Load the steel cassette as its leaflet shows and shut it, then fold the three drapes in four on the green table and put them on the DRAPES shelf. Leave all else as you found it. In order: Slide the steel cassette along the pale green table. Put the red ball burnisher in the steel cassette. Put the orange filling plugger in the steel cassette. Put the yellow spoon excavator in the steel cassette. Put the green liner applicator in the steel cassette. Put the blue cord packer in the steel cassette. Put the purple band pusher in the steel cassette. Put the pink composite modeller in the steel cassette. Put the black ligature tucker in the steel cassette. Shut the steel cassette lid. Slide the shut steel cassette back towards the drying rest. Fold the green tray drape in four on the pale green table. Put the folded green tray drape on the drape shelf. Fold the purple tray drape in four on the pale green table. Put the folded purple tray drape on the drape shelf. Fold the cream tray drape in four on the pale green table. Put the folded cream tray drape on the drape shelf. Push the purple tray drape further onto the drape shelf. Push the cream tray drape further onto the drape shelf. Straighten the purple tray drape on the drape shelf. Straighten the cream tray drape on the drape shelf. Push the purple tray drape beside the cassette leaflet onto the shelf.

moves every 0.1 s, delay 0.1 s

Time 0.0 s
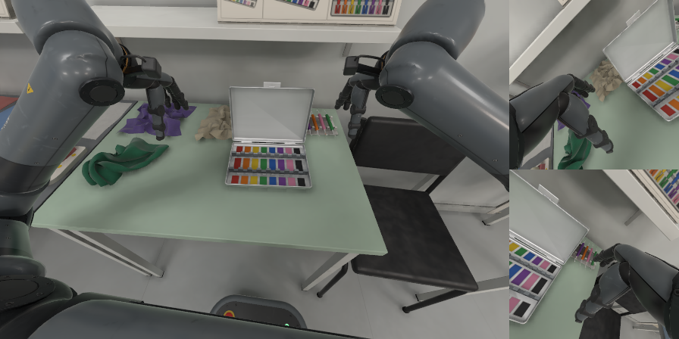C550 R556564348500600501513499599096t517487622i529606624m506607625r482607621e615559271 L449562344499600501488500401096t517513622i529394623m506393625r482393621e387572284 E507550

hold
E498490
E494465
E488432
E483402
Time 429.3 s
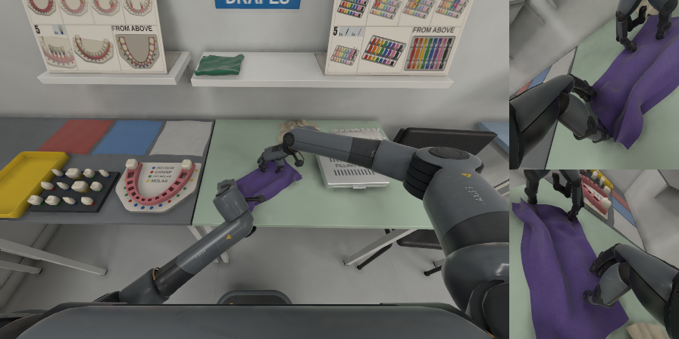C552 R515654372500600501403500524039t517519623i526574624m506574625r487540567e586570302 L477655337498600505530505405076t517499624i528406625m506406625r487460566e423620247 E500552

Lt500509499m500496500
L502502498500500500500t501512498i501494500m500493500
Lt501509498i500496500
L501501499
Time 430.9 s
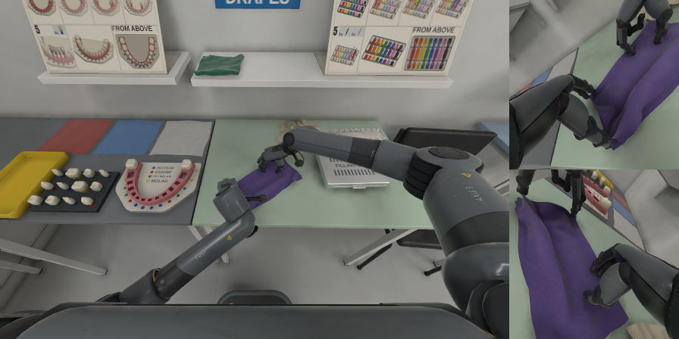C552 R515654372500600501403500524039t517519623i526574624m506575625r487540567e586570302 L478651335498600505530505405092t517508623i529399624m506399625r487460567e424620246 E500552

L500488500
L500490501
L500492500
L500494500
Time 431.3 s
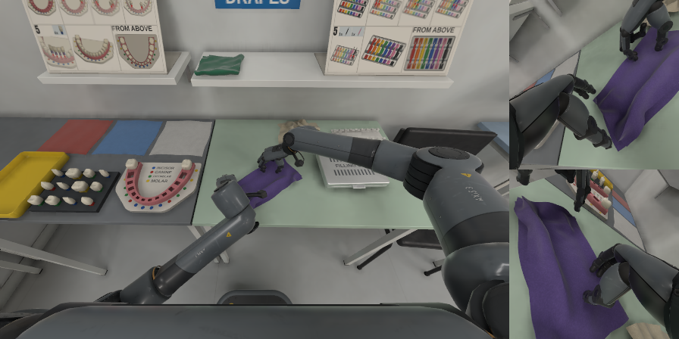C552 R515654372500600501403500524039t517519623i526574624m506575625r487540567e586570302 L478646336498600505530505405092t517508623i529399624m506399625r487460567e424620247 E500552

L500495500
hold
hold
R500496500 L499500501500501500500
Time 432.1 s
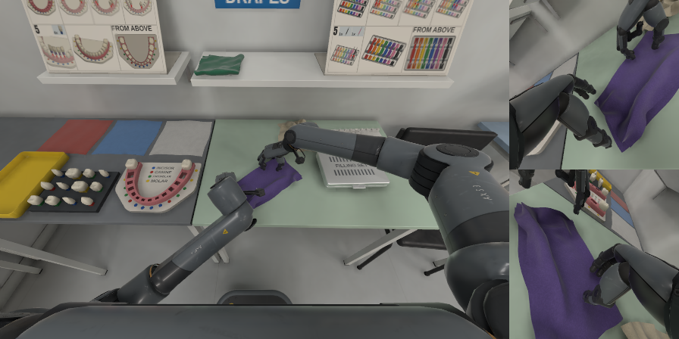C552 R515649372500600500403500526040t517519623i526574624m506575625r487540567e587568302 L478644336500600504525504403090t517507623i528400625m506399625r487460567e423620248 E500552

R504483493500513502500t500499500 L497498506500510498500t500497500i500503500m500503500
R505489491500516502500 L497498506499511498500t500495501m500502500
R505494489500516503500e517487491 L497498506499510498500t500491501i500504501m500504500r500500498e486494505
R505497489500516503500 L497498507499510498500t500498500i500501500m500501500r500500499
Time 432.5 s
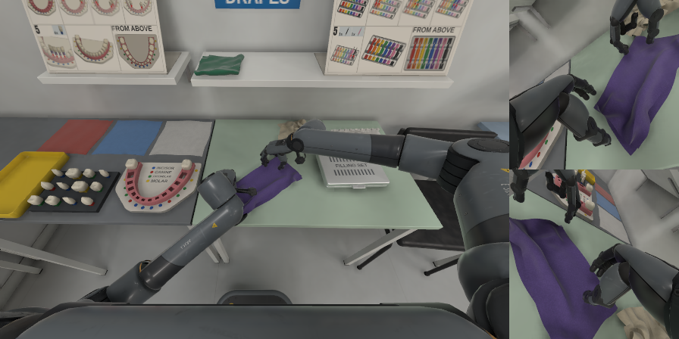C552 R517642369498600501410498544041t517518623i526575624m506576625r487540567e595562299 L477644339503600503510502401083t517503624i528403625m506402625r487460567e419618249 E500552

R505497490499517503500t500499500i500501500m500501500 L497498507499511498500i500502500m500502500r500500501
R505497489499517503500 L498498506499511498500t500499500m500502500r500500501
R505497489500516502500 L497498506500510498500t500493501i500504501m500504500r500500499
R505497489500516502500 L497498506500510498500t500499500i500501500m500501500r500500501
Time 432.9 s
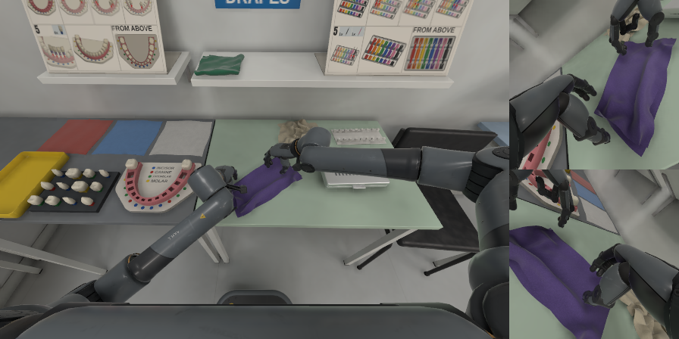C552 R519641365494600501424495565042t516517623i526576624m506576625r487540567e602561293 L476643342506600501494501400078t517500624i528406625m506405625r487460567e414615251 E500552

R505496490500517503500 L497498506499511498500t500496500i500502500m500502500r500500499
R505496491500517502500i500501501 L497498507499511498500t500502499i500499499m500502500r500500501
R505497490500516502500t500499500m500501500 L498498507499510498500t500499500i500499500
R505497490500516502500i500501500 L498498507500510498500t500494500i500503500m500505500r500500499
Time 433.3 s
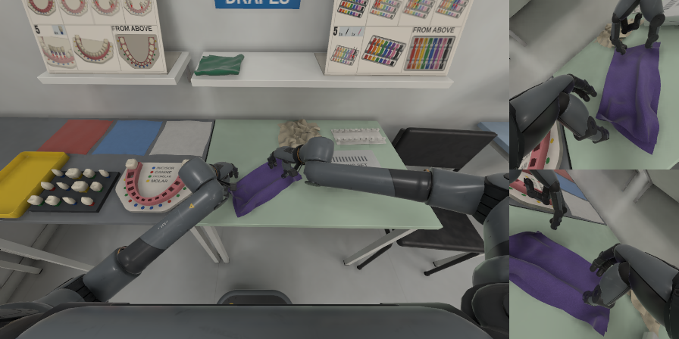C552 R522639361492600503443493582043t516517623i526577625m506576625r487540567e607568285 L475642345508600498478500402073t517497624i528407625m506408625r487460566e409613253 E500552

R505497490500517502500e506511487 L499499507500510498500t500498500i500505500m500503500r500500501
R504497491500517502500 L501499508499510499500t500497500i500502500r500500499
R503498491500516502500 L503499509499511498500t500500499i500501500m500502500r500500501
R500499492500516502500 L505499510499511498500t500499500i500501500m500501500
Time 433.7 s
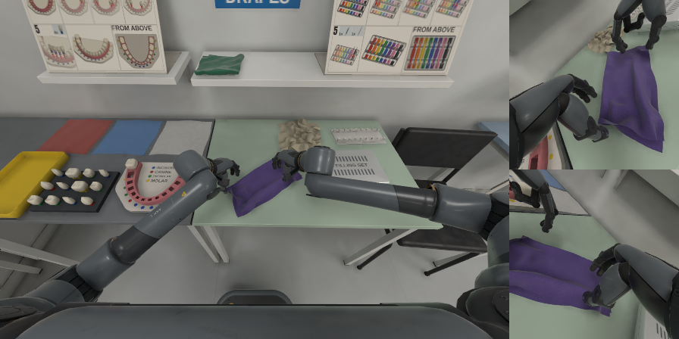C552 R524637357489599506466491594044t516517623i526577624m506577625r487540567e610573280 L475641348510599496463500407066t517493624i527410625m506411625r487460566e406610258 E500552

R498500493500517502500 L507500511499510498500t500495500i500504500m500503500r500500499
R496501494500517502500 L508500511499510498500t500499500m500503500r500499500
R495502495500516502500 L508500510499511498500t500497500i500501500m500502500r500500499
R494502495500516502500 L508500511500511498500t500492500i500503500m500504500r500500498
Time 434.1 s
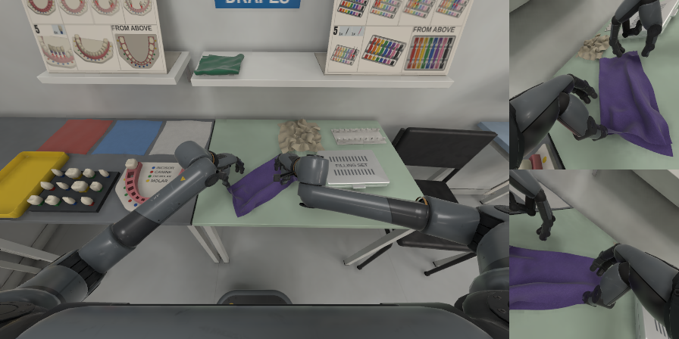C552 R523638354487599509491490599044t516517623i526577624m506577625r487540567e608580277 L478641353512599492449499414060t517491624i527414625m506414625r487459566e406607264 E500552

R494503495500516502500 L508500511500510498500t500497500i500504500m500504500r500500501
R494502495500516502500e487514503 L508500511499510498500t500499500i500505500r500500501
R494502494500517502500e486513503 L508500511499511498500t500498500i500502500
R494502495500517502500 L508500511499510498500t500499500i500502500m500502500
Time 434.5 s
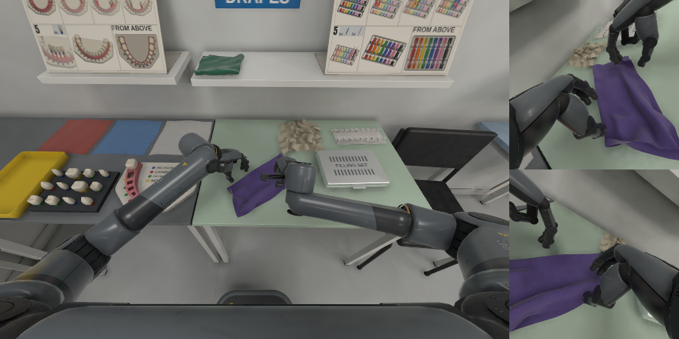C552 R520639352486598512516490598044t516517623i526577624m506577625r487540567e603587277 L481641358513599489435500424053t517487624i527418625m506418625r487460566e407604272 E500552

R494503495500516501500 L507500511499510499500
R495502495500516501500 L508500510500511499500t500494499i500504499m500504499r500500498
R495502495500516502500 L511500510500511498500t500499500i500504500m500503500r500501500
R494502495500516502500 L514502509499510498500t500496500i500502500m500502500r500501500
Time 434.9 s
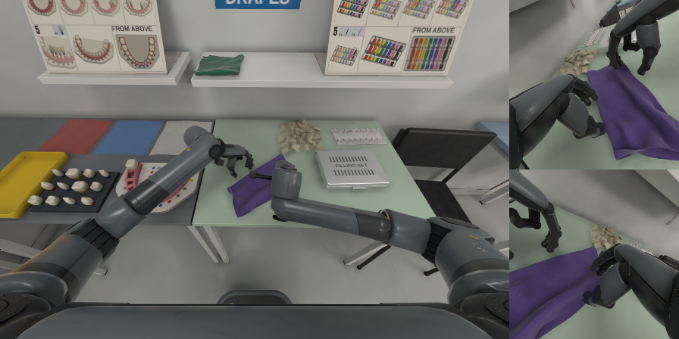C552 R518640349487598515541491591044t516517623i526577624m506577625r487540567e597594277 L485642362513598486424501435046t517483623i527420624m506421624r487460566e410601279 E500552

R494502495500517502500e481513504 L516503509499510498500t500502500i500501500r500500501
R494502495500517502500 L518503508499510498500t500501500i500501500
R494502495500516502500 L519503507500509498500
R495505496500516502500 L520504506500508499500
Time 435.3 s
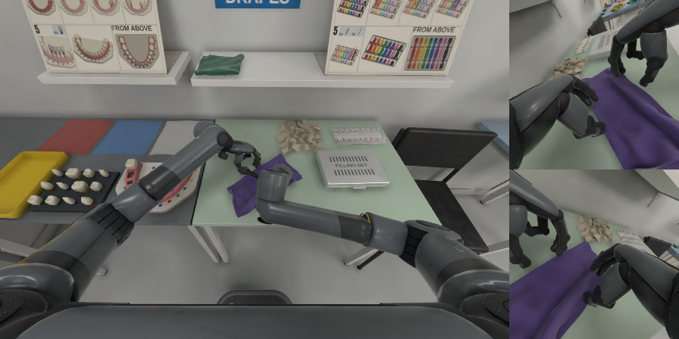C552 R516641347487597519563493578044t516517623i526577624m506577625r487540567e589600278 L492642366514597482415502448045t517484623i526422624m506422624r487460566e417598287 E500552

R497507497500516501500 L520506505499508499500
R498509498500514501500 L516507505499507499500
R499510499500512501500 L512507504500505499500
R500508499500509501500 L506506502
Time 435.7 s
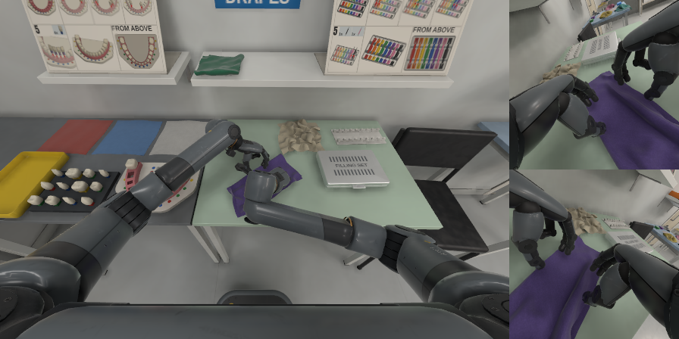C552 R514644346489597521579495562044t516517623i526577624m506577625r487540567e580605277 L500645368513597479409503458045t517484623i526423625m506422624r487460567e426596293 E500552

R500505499500506501500 L502505501
L500504500
R500501500500501500500e500498503
hold
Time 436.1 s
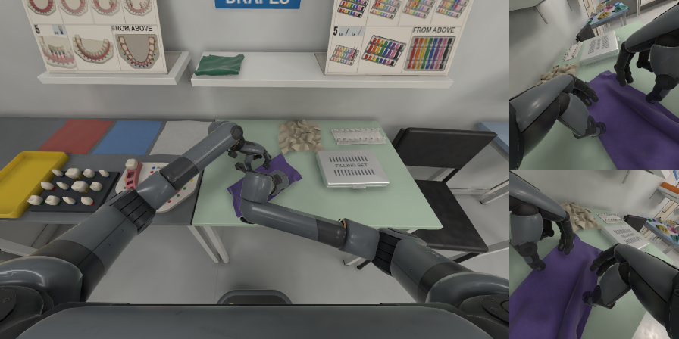C552 R514646346490597522583496555044t516517623i526577624m506577625r487540567e577607277 L501647369513597479409504459045t517484623i526423625m506422624r487460567e428595294 E500552

hold
R500502500 L500501499
R500504500 L500503499500501500500
R500506500 L500506499
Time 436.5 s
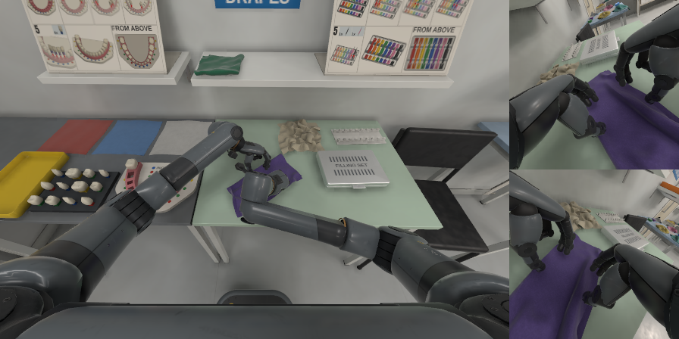C552 R515647346490597522583496555044t516517623i526577624m506577625r487540567e577607277 L501648368513597479409504459045t517484623i526423625m506422624r487460567e428596294 E500552

R500507500 L501507500
R500508500 L501508500
R500509500 L500507500
R500507499 L500506499
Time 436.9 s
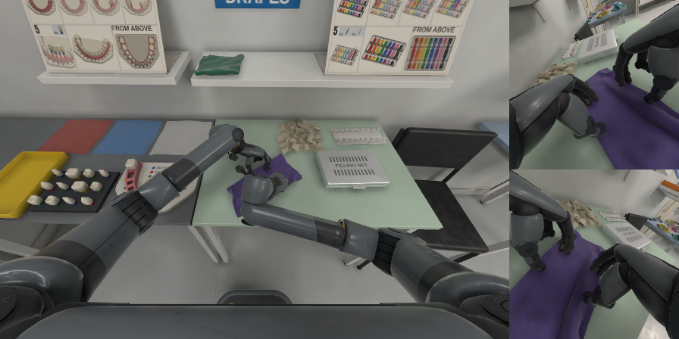C552 R515650346490597522583496555044t516517623i526577624m506577625r487540567e577607277 L501651368513597479409504459045t517484623i526423625m506422624r487460567e429596294 E500552

R500505499 L500505499
hold
hold
hold
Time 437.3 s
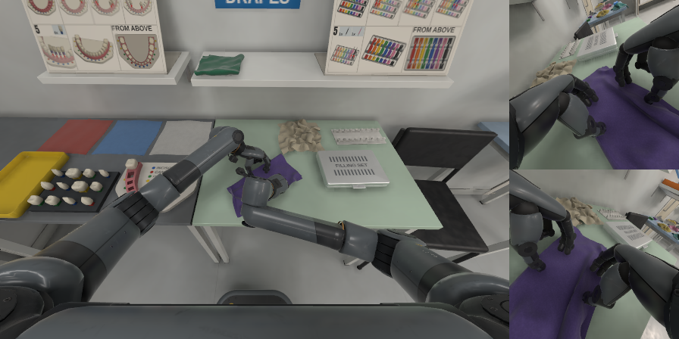C552 R515652346490597522583496555044t516517623i526577624m506577625r487540567e577608276 L501653368513597479409504459045t517484623i526423625m506422624r487460567e430597294 E500552

R500500500500499500500 L500500500
R500501501 L501502500501501500500
R501502501 L501503499
R500503501 L501503499
R500503500 L500503499
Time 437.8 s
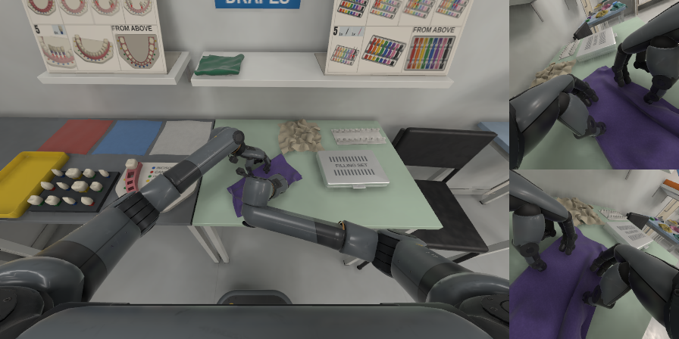C552 R515652347490597522583496556044t516517623i526577624m506577625r487540567e577608276 L502654368513597480408504460045t517484623i526423625m506422624r487460567e430597293 E500552

R499502500 L501503499
R500502501 L501504499
R500503501 L500503499
R500503500 L500504499
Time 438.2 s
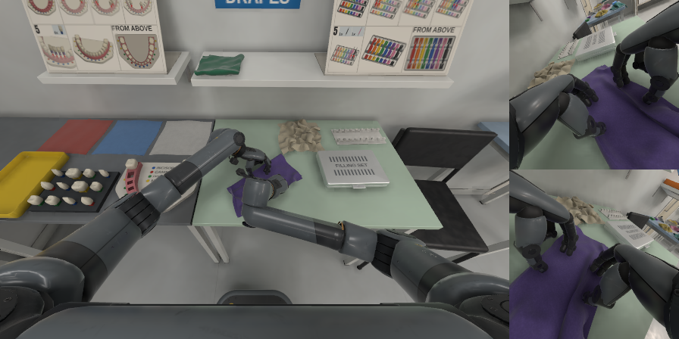C552 R515653347490597522583496556044t516517623i526577624m506577625r487540567e577608276 L502655368513597480408504460045t517484623i526423625m506422624r487460567e430597293 E500552

R499503500
hold
Rt501499500
R500504501
hold
Rm500501501
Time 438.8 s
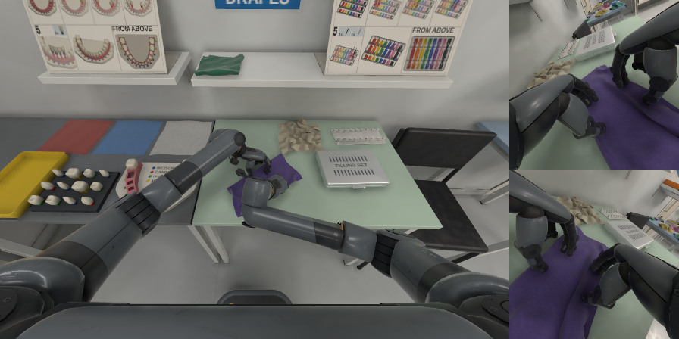C552 R515654347490597522583496556045t517516623i526577624m506577624r487540567e576608277 L502655368513597480408504460045t517484623i526423625m506422624r487460567e431597294 E500552

Lm500500501
Rt500499501
R500503500500500501500
L499505500500500499500t500500501
R500504501t500502500i500499500m500499500 Lt500498500i500501500m500501500
Rt500509499i500496500m500496500r500501498 L499505499500499499500t500491499i500504500m500504499r500500498
Rt501515497i499493499m500493498r500500497 Lt501485498i499507499m500507498r500500497
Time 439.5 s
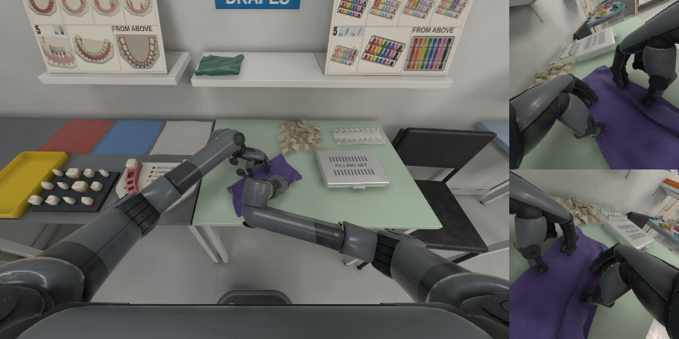C552 R515654347489597523583496556044t517517624i526577624m506577624r487540567e577608277 L502655368514597481408505460045t517484624i526423625m506423625r487460567e430597294 E500552

Rt501517497i499492499m500492498 L500504500t501484497i499508499m500508498
R500503500t501513497i499493499m500492499r500500497 Lt500487498i499507499m500507499r500500497
Ri500495500m500494500r500500497 L500503500t500492498i500506499m500506499r500500497
R499502499t500501500r500500497 Lt500498500i500503500m500504500
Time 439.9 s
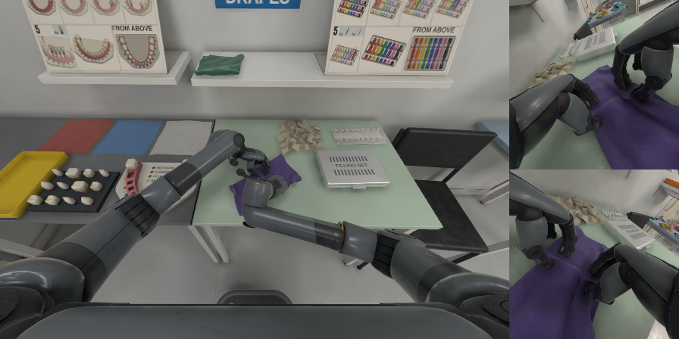C552 R515654347489597522583496556020t518533621i526569624m506570622r487540564e576608276 L502655368514597481409506460021t518469621i526431624m506430623r487460563e430598293 E500552

R499503500t499497501m500498501r500500497 L499503499t500502501m500502501r500500497
Rt499495502m500500501r500500497 L499504499t499504502i500499501m500500501
R500503500i500501501r500501498 Lt499504502r500499498
Rt499497502m500501502 Lt499504501m500500501
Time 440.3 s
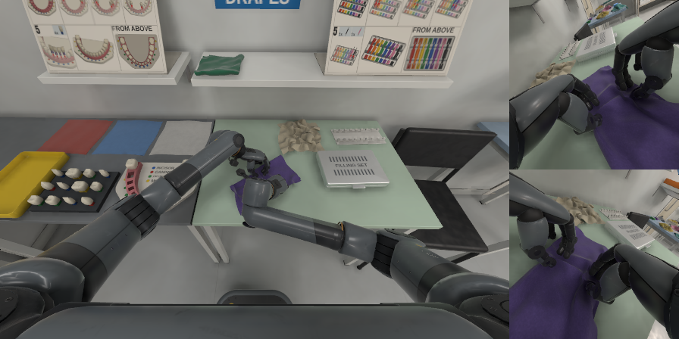C552 R515654347489597523583496556017t518533622i525566624m506566622r487540560e576608276 L502655368515597482409506460017t518468622i525434624m506434623r487460560e430598293 E500552

Rt500497501r500501502 L499505499r500499501
R500504500 Lt499505501r500500502
Rt500496500i500501500m500502501r500500504 Lt499506501i500499500m500498501r500501504
Rt500495500i500502500m500504501r500499505 Lt499507501i500497500m500496501r500501505
R499504500i500503500r500499505 Lt499508502r500501506
